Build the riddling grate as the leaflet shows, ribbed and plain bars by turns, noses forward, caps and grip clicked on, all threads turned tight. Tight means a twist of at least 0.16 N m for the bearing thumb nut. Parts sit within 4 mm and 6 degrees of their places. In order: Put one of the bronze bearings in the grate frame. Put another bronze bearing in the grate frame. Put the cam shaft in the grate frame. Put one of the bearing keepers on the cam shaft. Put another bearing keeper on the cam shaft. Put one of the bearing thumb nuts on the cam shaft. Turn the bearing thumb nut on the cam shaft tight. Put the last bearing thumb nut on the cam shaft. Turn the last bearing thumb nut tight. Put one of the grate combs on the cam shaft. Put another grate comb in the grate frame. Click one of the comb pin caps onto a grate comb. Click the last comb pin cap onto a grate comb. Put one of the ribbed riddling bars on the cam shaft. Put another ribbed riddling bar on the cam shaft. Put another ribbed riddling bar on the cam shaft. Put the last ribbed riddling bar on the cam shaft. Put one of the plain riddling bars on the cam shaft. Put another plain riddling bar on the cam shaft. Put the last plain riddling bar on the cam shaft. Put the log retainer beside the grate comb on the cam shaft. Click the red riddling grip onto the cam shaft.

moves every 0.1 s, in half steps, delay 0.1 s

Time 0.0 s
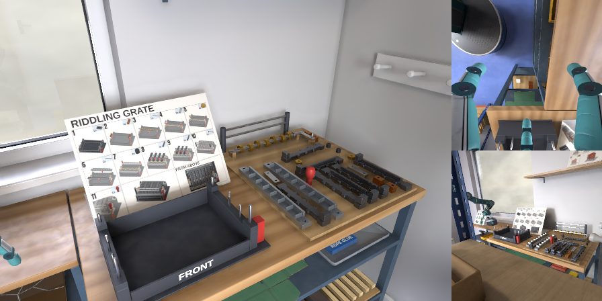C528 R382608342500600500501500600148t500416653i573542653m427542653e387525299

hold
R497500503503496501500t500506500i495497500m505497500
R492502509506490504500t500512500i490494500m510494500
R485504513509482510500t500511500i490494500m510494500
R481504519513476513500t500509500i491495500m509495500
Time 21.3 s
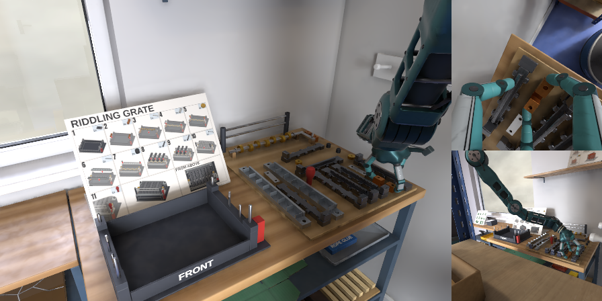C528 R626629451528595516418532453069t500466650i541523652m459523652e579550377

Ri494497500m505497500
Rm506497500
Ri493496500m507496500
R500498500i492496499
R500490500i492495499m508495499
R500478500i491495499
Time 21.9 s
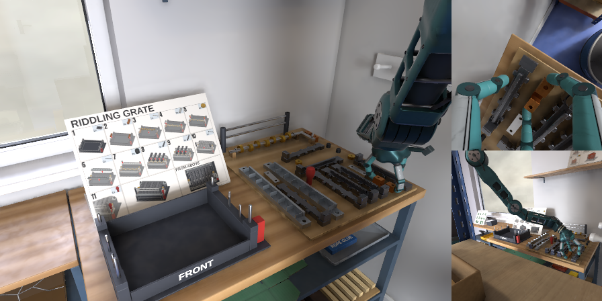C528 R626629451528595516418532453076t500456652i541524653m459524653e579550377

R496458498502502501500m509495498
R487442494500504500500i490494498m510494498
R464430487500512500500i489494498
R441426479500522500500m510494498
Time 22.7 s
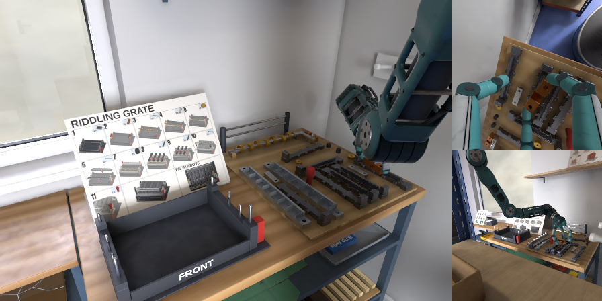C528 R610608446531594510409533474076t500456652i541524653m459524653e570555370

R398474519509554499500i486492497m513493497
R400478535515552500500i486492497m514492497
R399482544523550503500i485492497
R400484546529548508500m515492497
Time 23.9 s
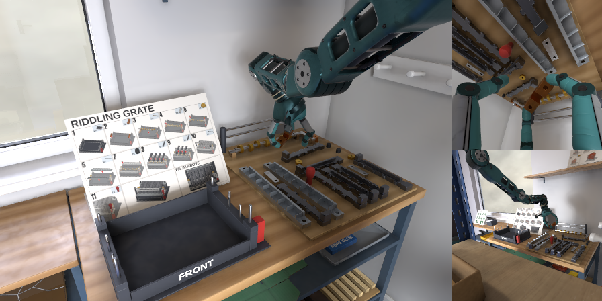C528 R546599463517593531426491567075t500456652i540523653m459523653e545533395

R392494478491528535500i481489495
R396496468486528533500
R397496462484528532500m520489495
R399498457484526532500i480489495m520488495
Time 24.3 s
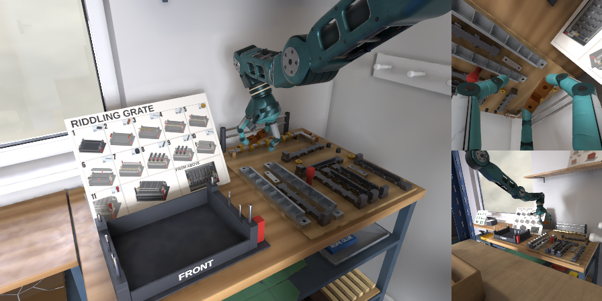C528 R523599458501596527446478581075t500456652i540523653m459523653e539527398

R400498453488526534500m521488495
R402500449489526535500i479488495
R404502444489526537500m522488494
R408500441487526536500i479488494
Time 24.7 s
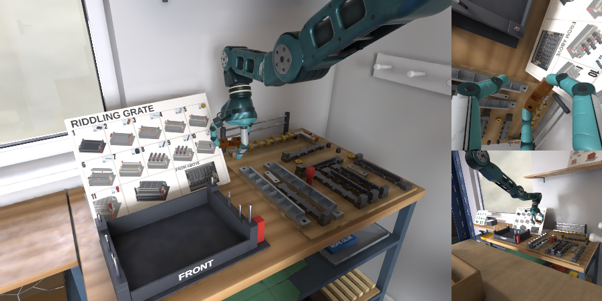C528 R501599449484597519468476592075t500456652i540523653m460523653e535527396

R411500434480528531500i478487494m522487494
R418500428472528525500m523487494
R428500419465528515500
R438500412458530506500m524486493
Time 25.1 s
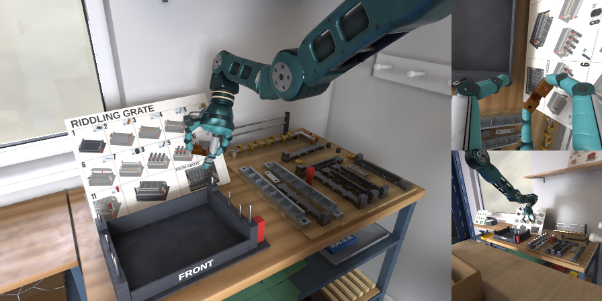C528 R482599435467594511492485599075t500456652i540523653m460523653e533533390

R446500407458532497500i477487493
R455500407458532491500i476486493
R464502402462534488500m525486493
R466500401465538485500
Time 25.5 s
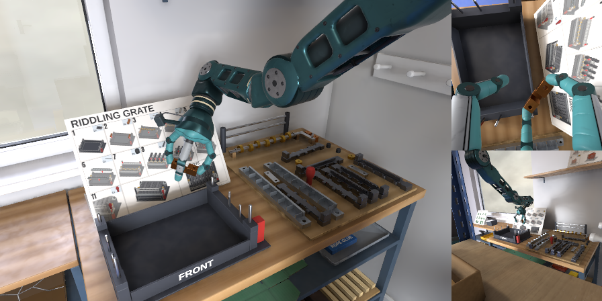C528 R470599416468594491515515598075t500456652i540523652m460523653e529534386

R470502398470542483500m526485493
R472500399475544483500i475486492
R472502399478546484500m527485492
R466500401484550487500i474485492
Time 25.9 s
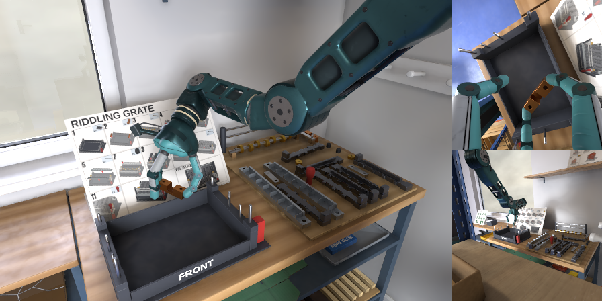C528 R464599394475594478544531584074t500456652i540523652m460523653e531544373

R452502408491552490500m527484492
R438502417496550494500
R421504429498542499500i473485492m528484491
R414506441500530500500
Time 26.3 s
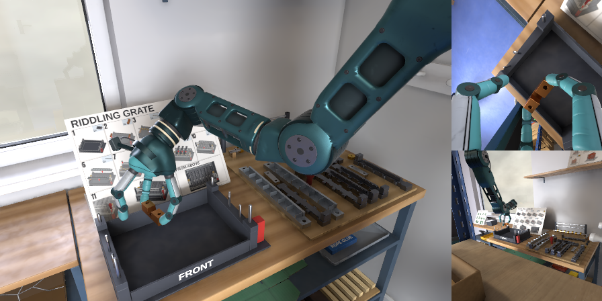C528 R454600375475595480573532560074t500456652i540523652m460523653e534553358

R419508456500518500500i473484492
R433508469500510500500m529483491
R454512480501504503500i472484491
R471512487
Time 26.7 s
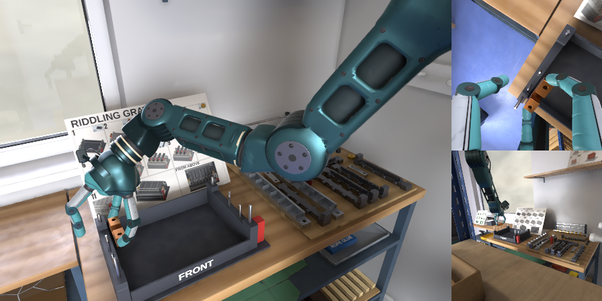C528 R438602365473595483582532548074t500456652i540523652m460523653e527550354

R487508494i471483491m530483490
hold
hold
Ri470483490m531482489
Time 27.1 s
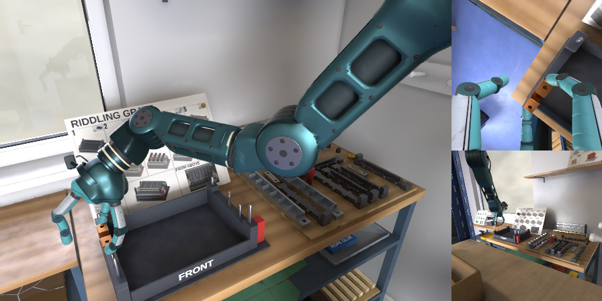C528 R433604363472594484582533548074t500456652i540523652m460523653e524549353

R501500503501500498500
R501502503502500496500
R501504503502500494500i469482490
R502508501m532482489
R504508502503500497500
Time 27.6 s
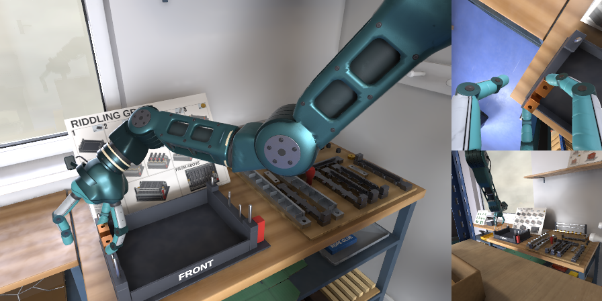C528 R434604364474595484582531548074t500456652i540523652m460523653e523548354

R502508501i468482489m532481488
R500508500m533481488
R500510500
R502510501i467481489
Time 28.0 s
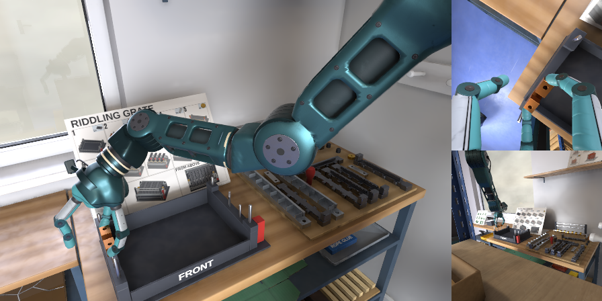C528 R434606364475596486583529548074t500456652i540523652m460523653e523548354

R501510503
R500510500i467481488m534480487
R500510500i467481488
R500510500
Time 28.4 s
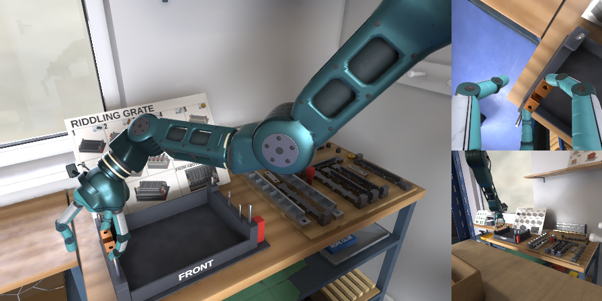C528 R434609364475596486583529548074t500456652i540523653m460523653e523548354

R500510500i466480487
R500510500m535480486
R500510500
R502510501m536479486
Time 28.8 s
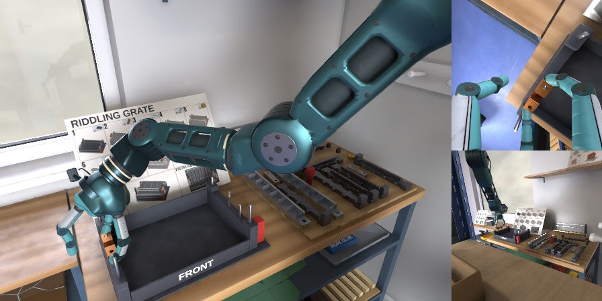C528 R434611364475596486583529548074t500456652i540523653m460523653e522547354

R502508501i465480487
R500508500
R500510500i465480486
R500510500
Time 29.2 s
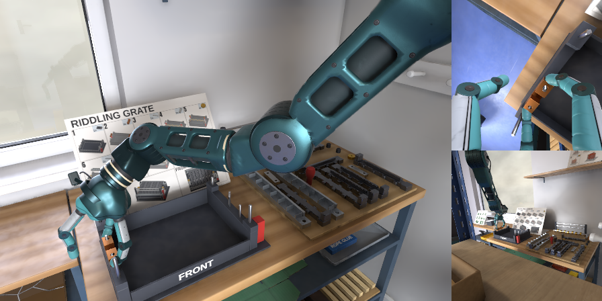C528 R434613364475596486583529548074t500456652i540523653m460523653e522547354

R500510500
R499510502
R500510500
R502508501
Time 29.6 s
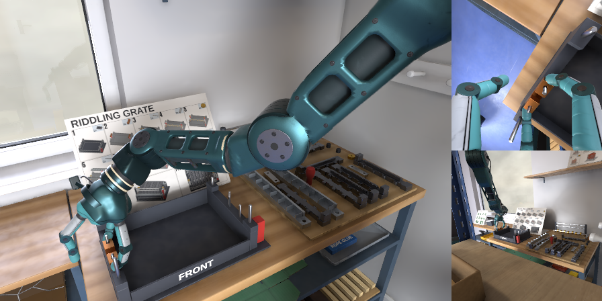C528 R434616364475596486583529548074t500456652i540523653m460523653e521546355

hold
hold
Rt500496500i467481487m533481487
Rt500491500i472484490m528484490
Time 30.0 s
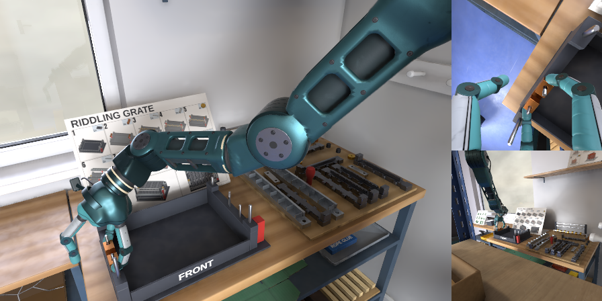C528 R434617364475596486583529548074t500456652i540523652m460523652e520546355

Rt500491500i474485491m527485491
Ri475485491m525485491
Ri476486492m524486492
Ri477487493m523487493
Ri478487493m522487493
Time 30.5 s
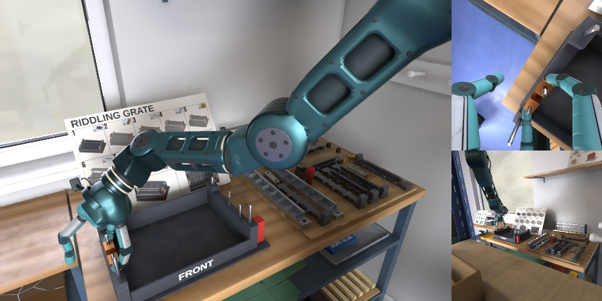C528 R434617364475596486583529548081t500447652i540523652m460523652e520546355

Ri479488494m521488494
Ri480489494m520488494
Ri482489495m519489495
Ri483490496m518490496
Ri484491496m517490496
Ri485491497m515491497
Ri486492497m514492497
Ri487492497m513492497
Ri488493498m512493498
Ri489494498m511494498
Ri490494498m510494499
Ri491495499m509495499
Ri492495499m508496499
Ri493496499m507496499
Ri494497500m505497500
Ri495497500m504497500
Ri496498500m503498500
Ri497498500m503498500
Ri498499500m502499500
Ri499500500m501500500
Ri500500501m500500501
R500502500i501500500m499500500
Ri501501500m499501500
Ri502501500m498501500
Ri502501500m497502500
Ri503502500m496502500
R500500500m496503500
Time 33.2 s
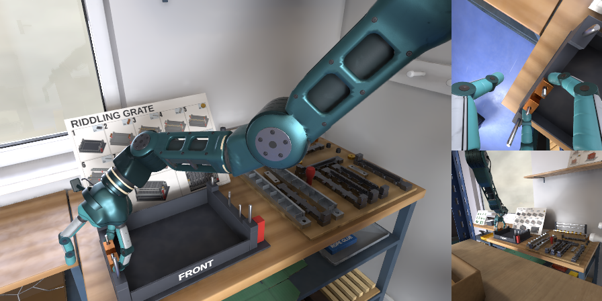C528 R434617364475596486583529548086t500447652i544525653m457525652e520546355

Rm495503500
hold
R500498500m495503500
R501488498m494503500
R501474498
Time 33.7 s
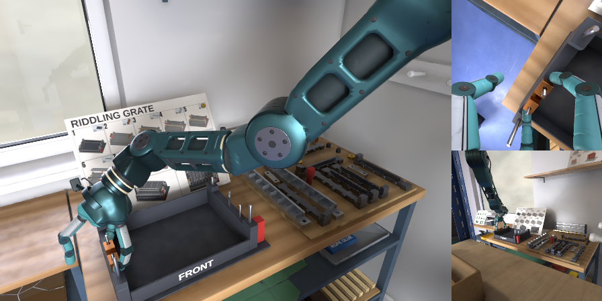C528 R434617364475596486583529548089t500447652i546526653m455526652e520546355

R501454498m495503500
R500440500m499501500
R500434500m502499500
R500436500
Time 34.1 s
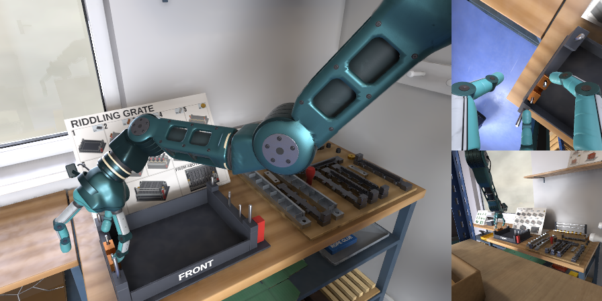C528 R434607364475596486583529548092t500447652i546526653m451529652e523548354

R499446502
R499462502
R499480502
R500492500
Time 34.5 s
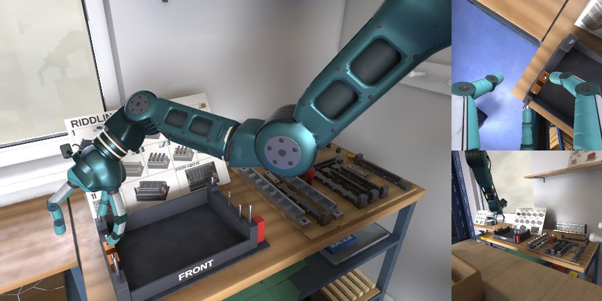C528 R434597364475596486583529548091t500447652i546526653m453527652e524548353

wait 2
Rm501499500
Rt500513504i496498503m504498503
Rt500536505i487493507m513492507
Rt500559498i476486509m524486509
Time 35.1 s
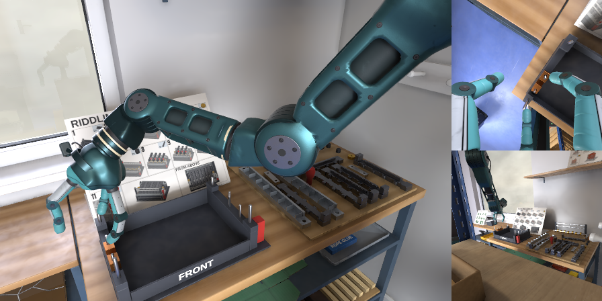C528 R434597364475596486583529548089t500449653i546526653m454527653e523548353

Rt500571483i474485506m525485507
Rt500553480i481489503m520488503
Rt500529484m511494500
Rt500509493i493496499m507496499
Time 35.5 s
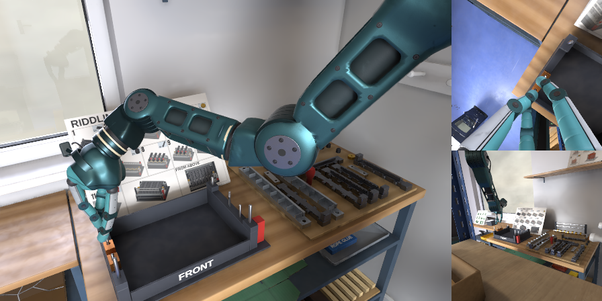C528 R434597364475596486583529548034t500522645i523513662m476514663e523548353

Rt500499500i492496495m506496496
Rt500492505i492495484m508496484
Rt500478512i497498466m504498466
Rt500476512i505503458m499501457
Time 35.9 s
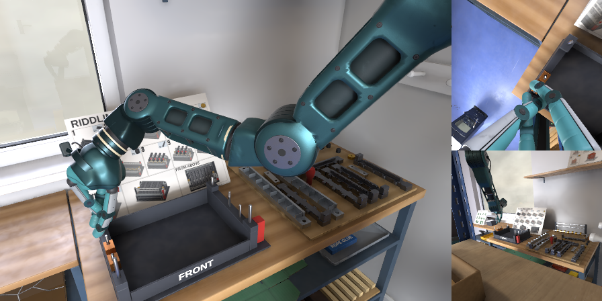C528 R434597364475596486583529548021t500529640i511506657m488507658e523548353

Rt500479509i509505467m492504469
Rt500479511
Ri503502495m497502491
Rt500495502i502501497m498501496
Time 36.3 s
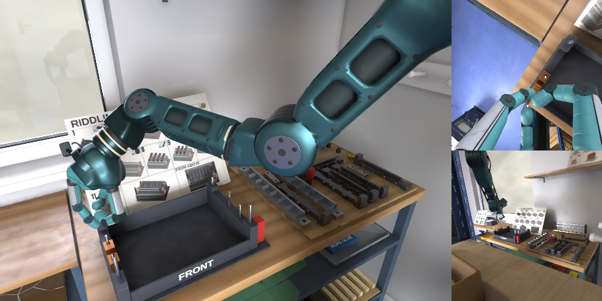C528 R434597364475596486583529548011t500505651i516509615m485509617e523548353

Rm499501497
hold
Rt500499500
Re497504501
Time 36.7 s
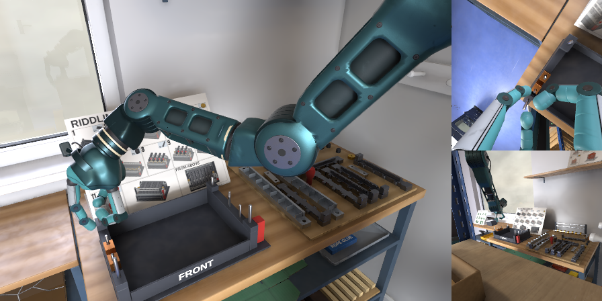C528 R434597364475596486583529548010t500501653i517510612m483510613e523548353

R500498500e497508501
Re497512501
Re497514501
Re497516501
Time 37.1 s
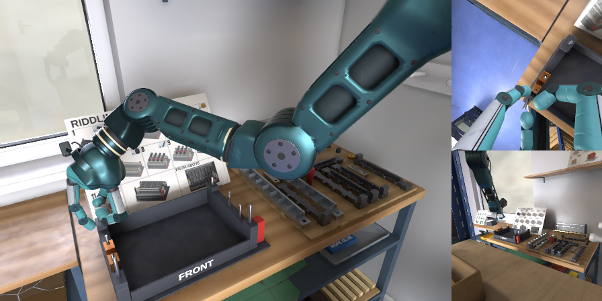C528 R434596364475596486583529548010t500500653i517510612m483510613e523550353

Re497518503
Re497520503
Re495520502
Re495522502
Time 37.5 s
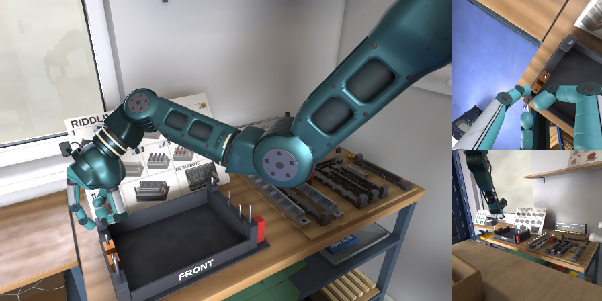C528 R434596364475596486583529548010t500500653i517510612m483510613e523554354

Re495524502
Re494528504
Re492528503
Re492530503
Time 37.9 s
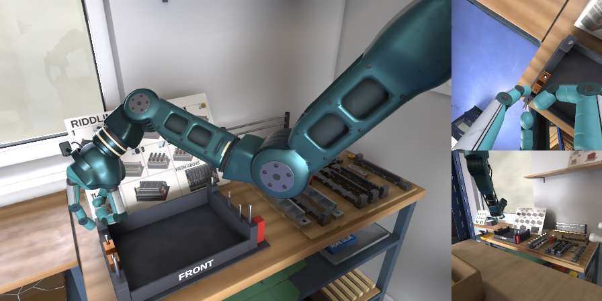C528 R434596364475596486583529548010t500500653i517510612m483510613e522559354

Re491530505
Re489530504
Re489530506
Re487530505
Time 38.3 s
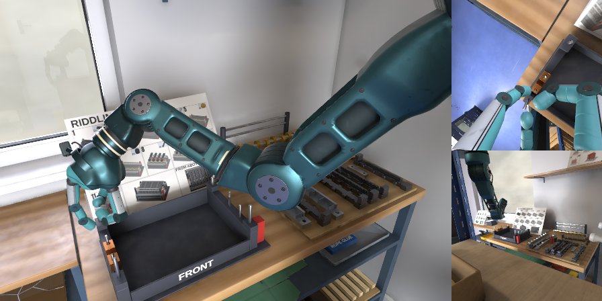C528 R434596364475596486583529548010t500500653i517510612m483510613e521565355

R500498500e486530507
Re486530507
Re484530506
Re484530506
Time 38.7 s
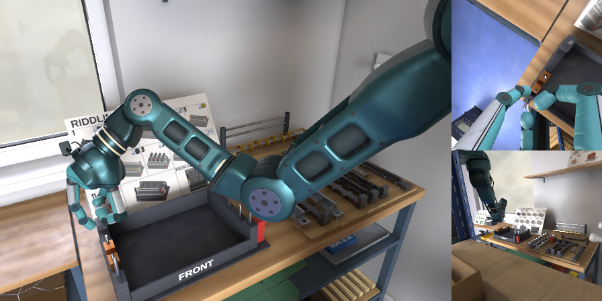C528 R434596364475596486583529548010t500500653i517510612m483510613e519572356

Re484530506
Re483528508
Re483526508
Re483526508
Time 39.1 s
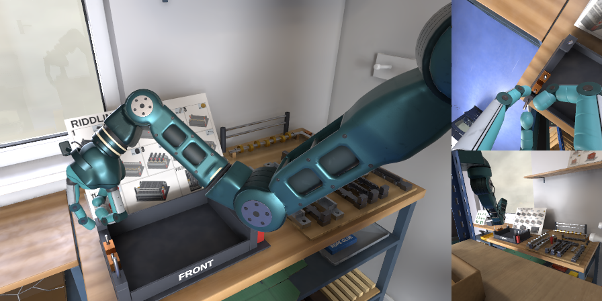C528 R434596364475596486583529548010t500500653i517510612m483510613e516578357

Re482526507
Re482526507
Re481524509
Re481524509
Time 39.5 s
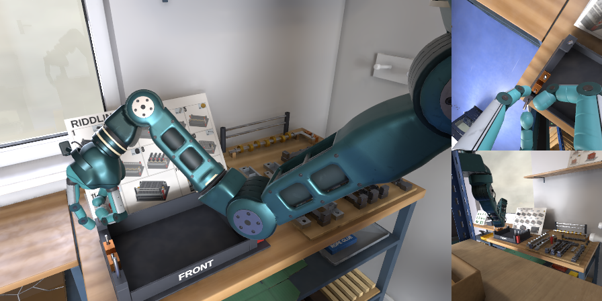C528 R434596364475596486583529548010t500500653i517510612m483510613e513584358

R500500500e481522509
Re481522509
Re481520509
Re481520509
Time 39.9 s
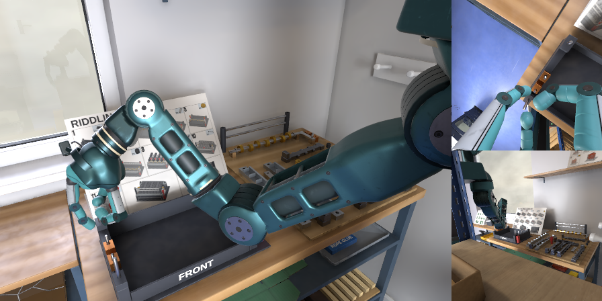C528 R434596364475596486583529548010t500500653i517510612m483510613e509589360

Re481518509
Re481518509
Re481516509
Re482516507
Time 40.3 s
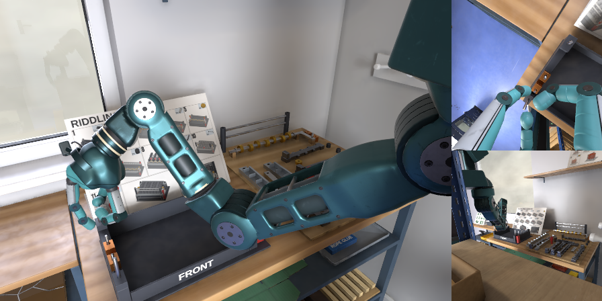C528 R434596364475596486583529548010t500500653i517510612m483510613e505593362

Re483516508
R500500500e483514508
Re483514508
Re483512508
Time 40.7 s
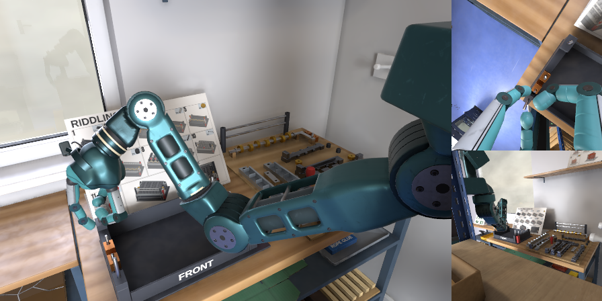C528 R434596364475596486583529548010t500500653i517510612m483510613e502597363

Re483512508
Re483512508
Re483512508
Re484510506
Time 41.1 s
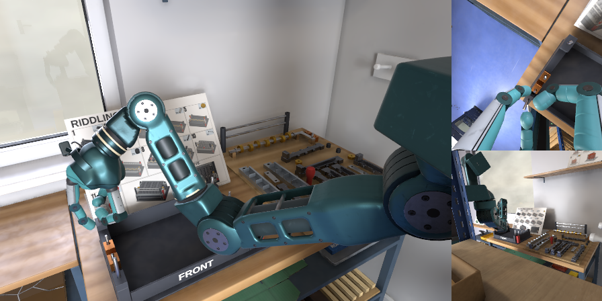C528 R434596364475596486583529548010t500500653i517510612m483510613e498600365

R500502500e486510507
Re487508505
Re489506506
Re489504504
